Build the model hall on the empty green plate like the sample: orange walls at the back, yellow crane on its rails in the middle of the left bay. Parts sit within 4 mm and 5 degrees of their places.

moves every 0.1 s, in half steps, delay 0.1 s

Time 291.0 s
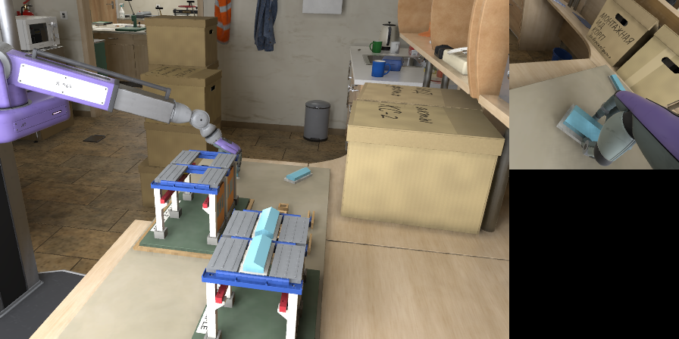C523 R483659639502600500600498508014t515525621i515574623m506535583r491530575l483531566e431602626

Rt502515496m500498496r500499496l501499496
Rm500499496r500499496l501499496
Rm500499496r500499496l500499496
Rm500499496r500499496
Rm500499496r500499496l500500498
R498496499i502485498m500499496r500500496
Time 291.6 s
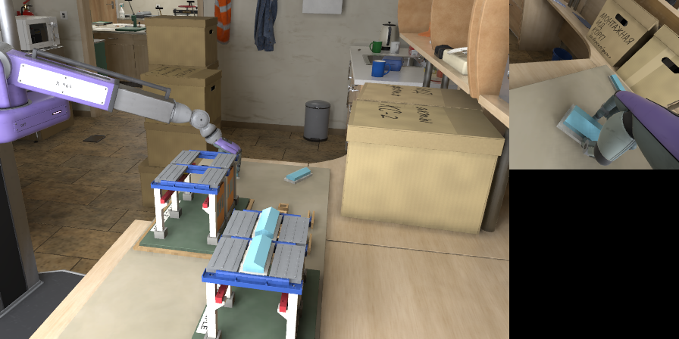C523 R483659639502600500600498508013t515526622i515574623m507532576r492528569l483530559e431602626

R498492499
R498488499m500500497r500500497l500501499
R499480497
R500470494
R500448483500502500500m500501498r500501497
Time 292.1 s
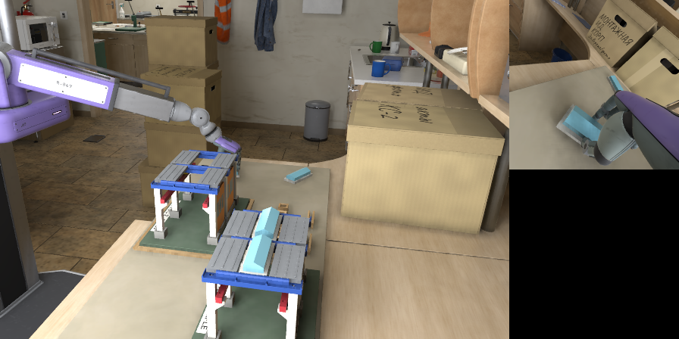C523 R483657639502600500600498508012t515525622i515574623m507532572r492528565l483531557e431600626

R499422463500504500500
R499404446500504500500
R498400431500506500500
R497406424500506500500
R495412417500508500500
